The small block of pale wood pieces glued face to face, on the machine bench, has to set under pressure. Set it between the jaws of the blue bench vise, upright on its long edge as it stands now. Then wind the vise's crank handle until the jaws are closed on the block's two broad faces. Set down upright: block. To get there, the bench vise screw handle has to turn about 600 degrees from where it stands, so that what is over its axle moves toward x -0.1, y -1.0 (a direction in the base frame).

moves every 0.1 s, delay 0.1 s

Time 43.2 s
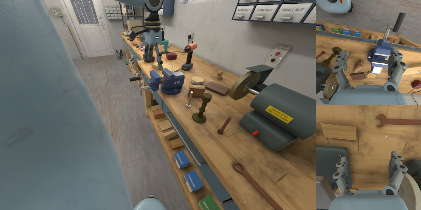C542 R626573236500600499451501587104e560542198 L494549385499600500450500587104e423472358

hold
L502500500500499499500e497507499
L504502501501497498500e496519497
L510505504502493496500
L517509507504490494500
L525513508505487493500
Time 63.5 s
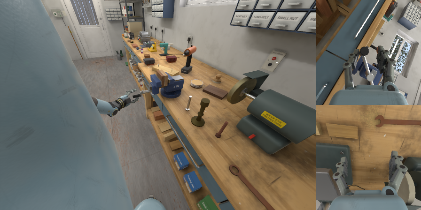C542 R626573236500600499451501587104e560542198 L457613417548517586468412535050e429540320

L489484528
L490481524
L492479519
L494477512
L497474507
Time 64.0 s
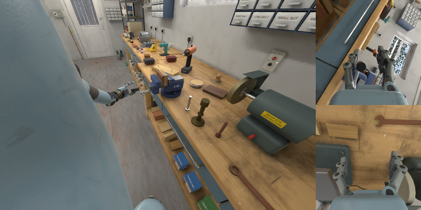C542 R626573236500600499451501587104e560542198 L453605429547517586468412535050e426535326

L499471501
L501468497
L504462491
L507457486
L510458478
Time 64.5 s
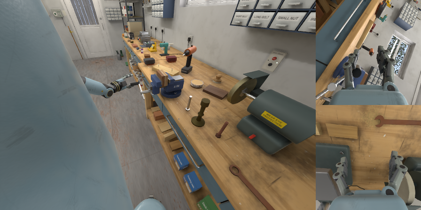C542 R626573235500600499451501587104e561542198 L453591428547517587468412534050e410524326

L513465471
L516477463
L518488458
L519500456
L519509456
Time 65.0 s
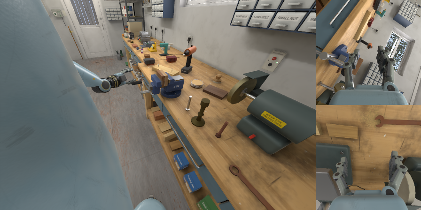C542 R626573235500600499451501587104e560542198 L460577411547518586469412535050e397503330

L519516456
L519521457
L518528459
L515535465
L509542477
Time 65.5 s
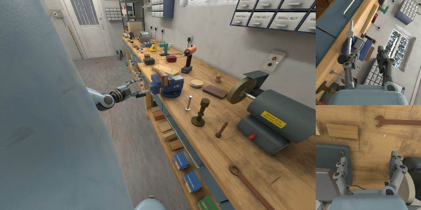C542 R626573236500600499451501587104e560542198 L469588390547516587468411534050e397523309

L504547490
L498548505
L494546516
L489539527
L487532533
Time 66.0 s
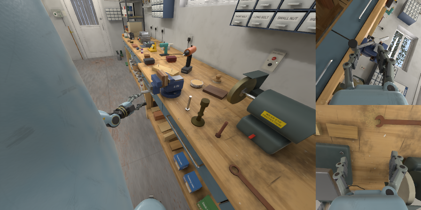C542 R626573236500600499451501587104e560542198 L470610389548516587468412534049e413540302

L484520539
L483509541
L484499540
L486494536
L487492533
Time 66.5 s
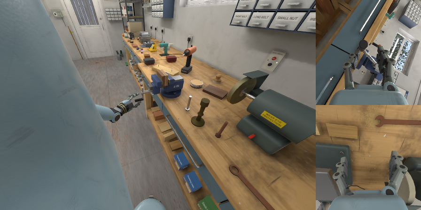C542 R626573236500600499451501587104e560542198 L462616408548516586468412535050e426542315

L488491529
L490491524
L493492518
L496495510
hold
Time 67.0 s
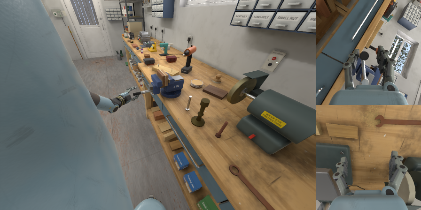C542 R626573236500600499451501587104e560542198 L458612420548517586468412535050e430540322

L500499500
hold
hold
L499499501
L499498503
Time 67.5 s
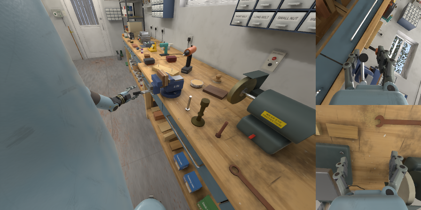C542 R626573236500600499451501587104e560542198 L458612421547517586468412535050e430540322

L498497505
L498496505
L497496505
L497496505
L498496505
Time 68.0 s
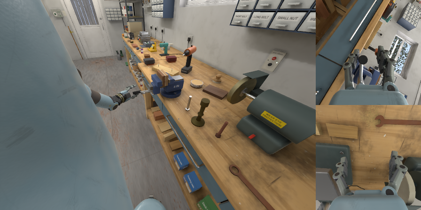C542 R626573236500600499451501587104e560542198 L457611423547517586468412535050e431539324

L498497505
L498496505
L498496505
L498495505
L498496505
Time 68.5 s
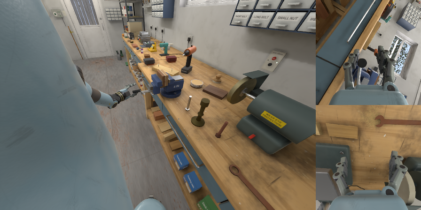C542 R626573236500600499451501587104e560542198 L456609425547517586468412535050e431538325

L498495505
L499495505
L499494504
L498494504
L498493505
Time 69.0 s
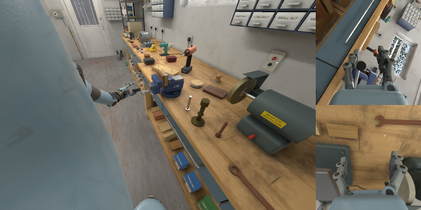C542 R626573236500600499451501587104e560542198 L455607427547517586468412535051e430537326

L499493504
L499492505
L499491505
L498490505
L499489505500500500507
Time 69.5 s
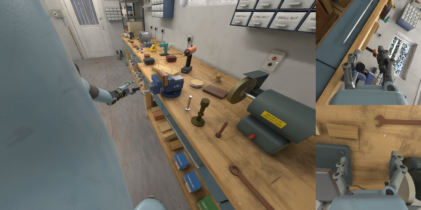C542 R626573235500600499451501587104e560542198 L454606428547517587469412534051e428536326

L499488505
L499499499500500500500
hold
hold
hold
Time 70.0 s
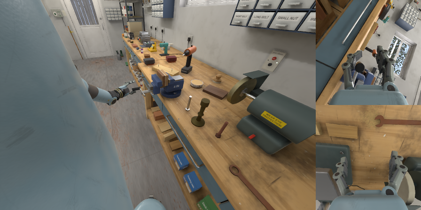C542 R626573236500600499451501587104e560542198 L454605428547517587469411534047e428536326

hold
hold
L499499499
L496502496
L490506491
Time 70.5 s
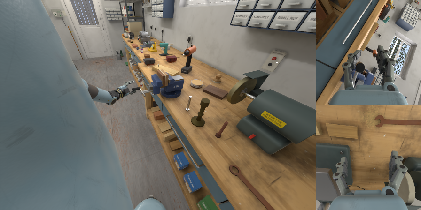C542 R626573235500600499451501587104e560542198 L454605428547517587469411534049e428536325

L478508485
L468507482500500500540
L467505483500500500540
L471504486500500500540
L480502490500500500540
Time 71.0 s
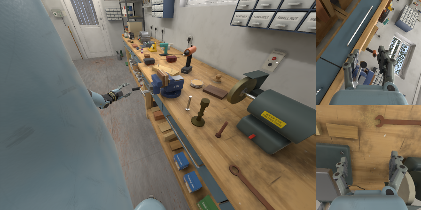C542 R626573235500600499451501587104e561542198 L442608421547517587469411534064e424536323

L486501493500500500534
L493500497
hold
L500500500
hold
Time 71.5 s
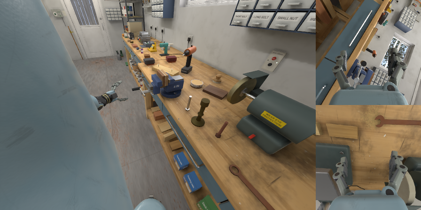C542 R626573235500600499451501587104e560542198 L437609419547517587469411534104e424537322

hold
hold
hold
hold
hold
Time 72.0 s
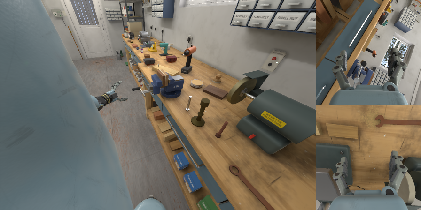C542 R626573236500600499451501587104e560542198 L437609419547517587469411534104e424537322

L500500500
hold
L501500500
hold
hold
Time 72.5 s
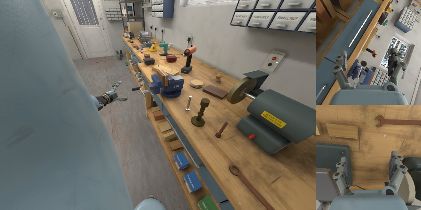C542 R626573236500600499451501587104e560542198 L437609419547517587469411534104e424537322

hold
hold
hold
hold
hold
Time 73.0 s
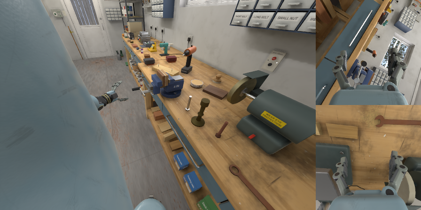C542 R626573236500600499451501587104e560542198 L437609419547517587469411534104e424537322

hold
hold
hold
hold
hold
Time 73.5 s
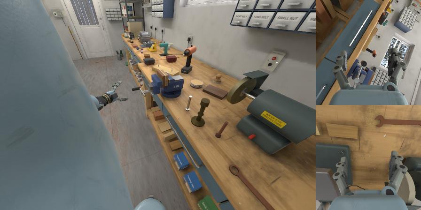C542 R626573236500600499451501587104e560542198 L437609419547517587469411534104e424537322

hold
hold
hold
hold
hold
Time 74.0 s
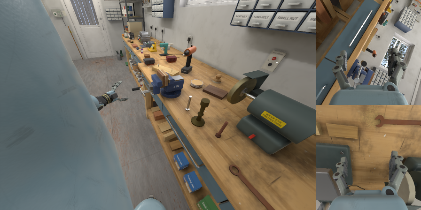C542 R626573236500600499451501587104e560542198 L437609419547517587469411534104e424537322

done
